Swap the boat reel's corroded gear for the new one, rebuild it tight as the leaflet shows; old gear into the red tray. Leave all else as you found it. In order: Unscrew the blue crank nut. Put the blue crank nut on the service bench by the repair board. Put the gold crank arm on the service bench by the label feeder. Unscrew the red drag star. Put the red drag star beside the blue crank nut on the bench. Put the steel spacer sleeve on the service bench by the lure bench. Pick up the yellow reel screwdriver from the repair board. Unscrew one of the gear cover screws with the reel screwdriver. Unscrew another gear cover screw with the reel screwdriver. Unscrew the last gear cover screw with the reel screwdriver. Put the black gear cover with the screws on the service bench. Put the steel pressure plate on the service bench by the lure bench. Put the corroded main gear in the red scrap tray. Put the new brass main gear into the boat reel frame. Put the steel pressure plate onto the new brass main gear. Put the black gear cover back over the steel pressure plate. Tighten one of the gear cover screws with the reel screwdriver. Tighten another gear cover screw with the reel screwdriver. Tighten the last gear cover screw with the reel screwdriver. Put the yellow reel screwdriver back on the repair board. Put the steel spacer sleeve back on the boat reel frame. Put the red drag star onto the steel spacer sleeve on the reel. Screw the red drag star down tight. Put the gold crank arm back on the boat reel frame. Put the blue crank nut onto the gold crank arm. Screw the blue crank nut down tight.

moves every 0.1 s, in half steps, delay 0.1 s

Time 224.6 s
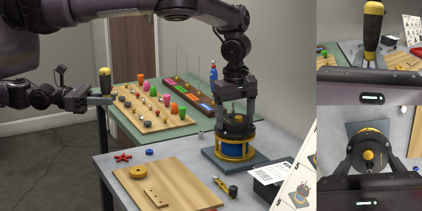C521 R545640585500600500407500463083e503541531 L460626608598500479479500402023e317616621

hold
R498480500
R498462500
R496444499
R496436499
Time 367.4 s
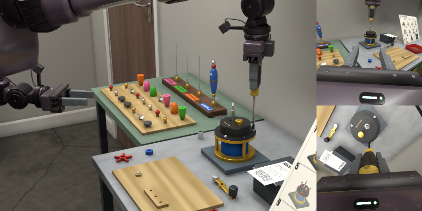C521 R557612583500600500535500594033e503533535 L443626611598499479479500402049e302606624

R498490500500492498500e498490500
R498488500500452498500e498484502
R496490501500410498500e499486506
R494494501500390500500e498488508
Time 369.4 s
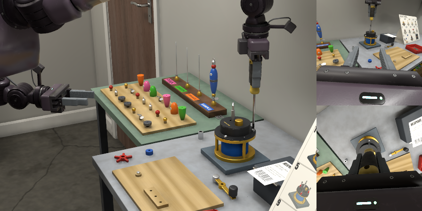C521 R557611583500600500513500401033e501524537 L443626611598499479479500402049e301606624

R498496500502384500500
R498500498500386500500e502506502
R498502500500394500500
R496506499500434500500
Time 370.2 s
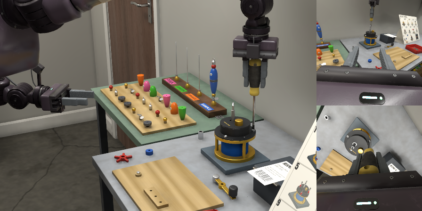C521 R557612583500600500587500450033e502526536 L443626611598499479479500402049e301606624

R496506499502616500500
R496506501500618500500e502512500
R496506501500618500500
R496506501500618500500
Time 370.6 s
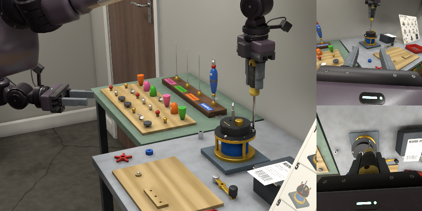C521 R557612583500600500518500402033e502529536 L443626611598499479479500402049e302606624

R498506502502618500500e502512498
R498506500502616500500
R498506500502616500500
R498506502502616500500
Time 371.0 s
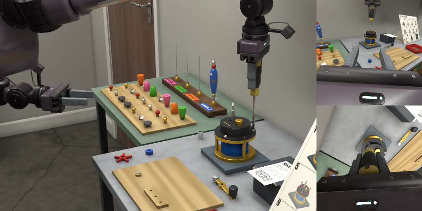C521 R557612583500600499437500423033e503531536 L443626611598499479479501402049e302606624

R498506502502618500500e500502500
R498506500502618500500
R498506500502616498500e502502500
R498506500502616500500
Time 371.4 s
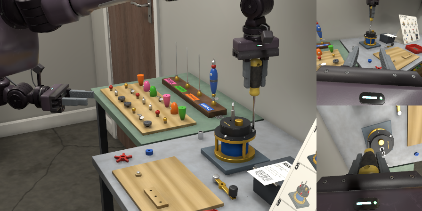C521 R557612583500600500401500488033e503532536 L443626611598499479479500402049e302606624

R498506500502616500500e502504502
R498506500502618500500e500496502
R498506500500618498500
R498508500500618498500e502506500
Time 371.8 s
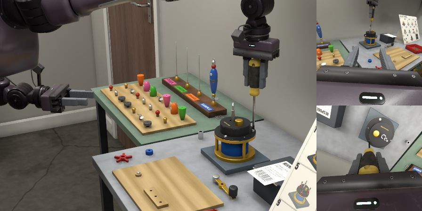C521 R557612583500600500427500569033e503531536 L443626611598499479479501402049e302606624

R498508498502616500500e500504498
R498508498502616500500e500504498
R498508498502610498500e501508494
R498508498502570498500
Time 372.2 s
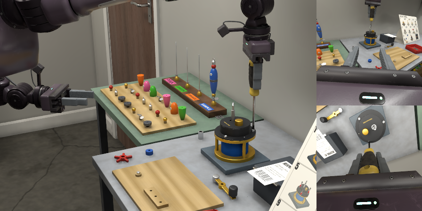C521 R557612583500600500516501599033e503532536 L443626611598499479479500402049e302606624

hold
R498508500500506500500
R498508500500502500500
hold
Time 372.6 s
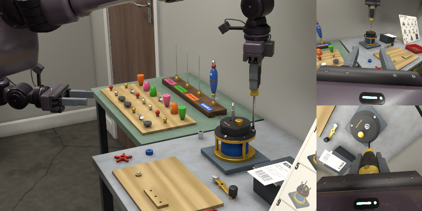C521 R557612583500600500536500593033e503532536 L443626611598499479479500402049e302606624

R498506500
R498496500
R498488500500492500500
R496486499500452498500
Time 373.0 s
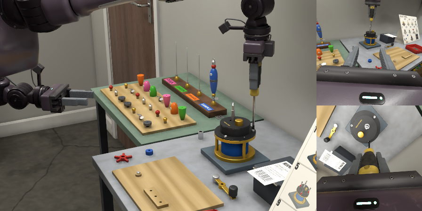C521 R558612583499600500535500594033e503532536 L443626611598500479479500402049e302606624

R494490501500410498500e498486502
R494494501500390500500e498484510
R498496502500386500500
R498498502500386500500
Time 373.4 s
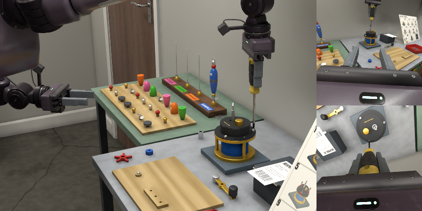C521 R557611583500600500468500595033e503529535 L443626611598499479479501402049e301606624

R496498499500386500500
R496498499500386500500e497484507
R496496501500384500500
R494496501500384500500
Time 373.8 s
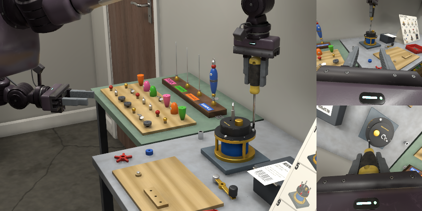C521 R558611583500600500412499547033e502527536 L443626611598500479479500402049e301606624

R494498499500386498500e497482507
R496498499500386498500e497490504
R496496499500386500500
R496498497500386500500e501500506
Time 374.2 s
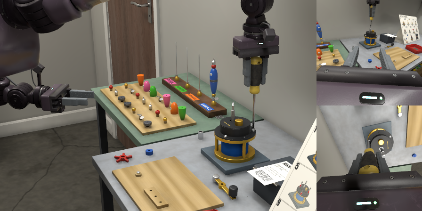C521 R557611583500600500412500452033e501524537 L443626611598499479479500402049e301606624

R496496499500384498500
R494498499500386500500e502504502
R496496499500386500500
R496498497500384500500e501504504
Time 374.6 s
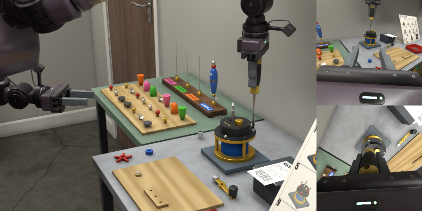C521 R557611583499600500479500402033e501524537 L443626611598499479479500402049e301606624

R496496499500384498500
R496498497500386500500e502504502
R498498500500386500500
R498502498500386500500e501504504
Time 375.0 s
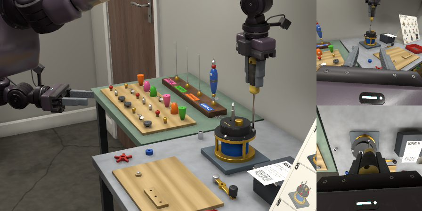C521 R557611583500600500562500422033e501524536 L443626611598499479479500402049e301606624

R498502500500392500500
R496504499500434500500
R496502501500478500500
R496502499500496500500
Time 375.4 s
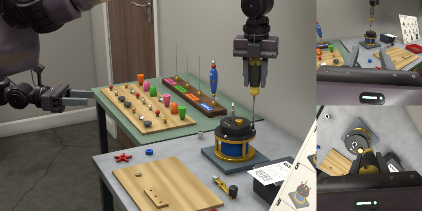C521 R557612583500600500596500471033e501524537 L443626611598499479479500402049e301606624

R496504499500508500500e504516499
R496506499500548500500e507526497
R496506499502592500500
R496506499502612500500
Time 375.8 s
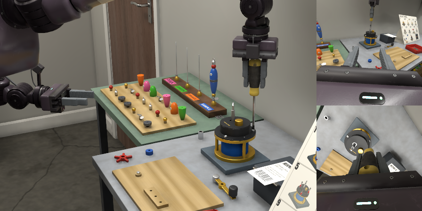C521 R557612583500600499587500450033e502528536 L443626611598499479479500402049e301606624

R496506499502616500500e502510498
R496506501502616500500
R496506501500616500500
R498506502500616500500
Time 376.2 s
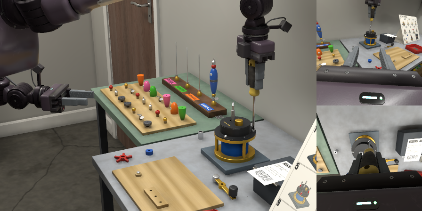C521 R557612583500600500529500404033e503529535 L443626611598499479479500402049e302606624

R498506502502616500500
R498506500502616500500e502512500
R498506500502618500500e500500502
R498506502502616500500
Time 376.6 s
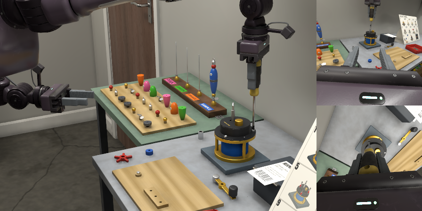C521 R557612583500600499445499416033e503532535 L443626611598499479479500402049e302606624

R498506502502616500500e502504502
R498506500502616500500e500500500
R498506500502616500500
R498506500502616500500e502504502
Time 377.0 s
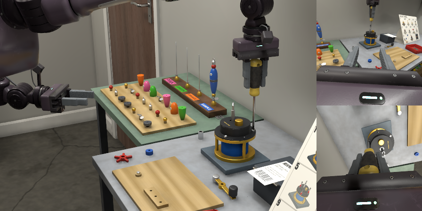C521 R557612583500600500401500489033e503531536 L443626611598499479479500402049e302606624

R500506500502618500500
R498506500500616500500e502506502
R498506500500616500500e500498502
R498508500500616498500
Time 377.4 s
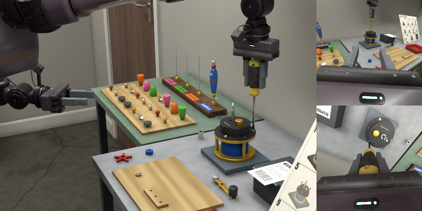C521 R557612583500600500435500576033e503532536 L443626611598499479479500402049e302606624

R498508498502616498500e501508494
R498508498502616498500e501510494
R498508498502608500500e502512498
R498508498500568500500
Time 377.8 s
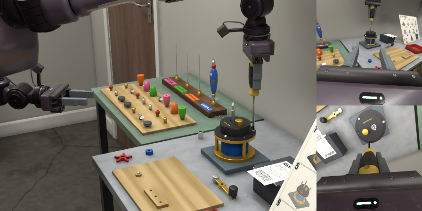C521 R557612583500600500506500600033e503533535 L443626611598499479479500402049e302606624

hold
hold
R498508500502502500500
hold
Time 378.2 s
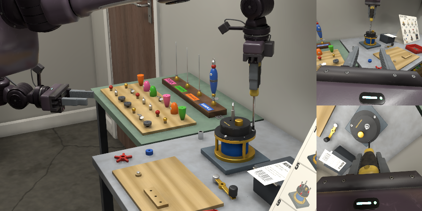C521 R557612583500600500535500594033e503533535 L443626611598499479479500402049e302606624

R498506500
R498496500
R498488500500492500500e497486504
R496486501500452498500e497480504
